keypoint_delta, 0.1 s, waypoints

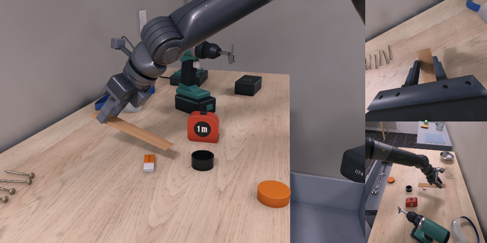R -170 252 669, -60 76 27, 45 4 89, 35. Camera 1244, 0 38 93, 100 1 0

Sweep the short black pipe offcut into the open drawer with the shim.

R521507496494493494474489481
